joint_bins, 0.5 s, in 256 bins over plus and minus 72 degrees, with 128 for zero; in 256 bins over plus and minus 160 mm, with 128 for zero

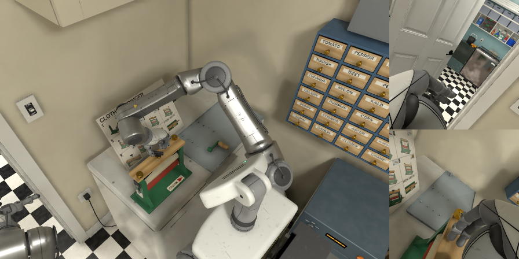R joints 131 34 -115 92 -62 97 -30, 519 -63 256, 0 0 -100, 5 -100 0, 46, tips 14 20 134, 26 82 136, 6 82 136, -11 44 71. L joints 31 52 22 129 51 -94 99, 605 422 376, 62 -65 -44, -69 -72 7, 104, tips 9 10 133, 25 -112 135, 6 -113 135, -11 -113 131. Torso joints 678. Base. Camera -74 334 1124, 47 -49 -73, -71 -70 1

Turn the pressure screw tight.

127 128 128 127 127 128 127 78 128 128 128 128 128 128 128 128 128 128 128 128 128 128 128 128 128 128 128 255 128 128 128 128 128 128 128 128 128 128 128 128 128 128 128 128
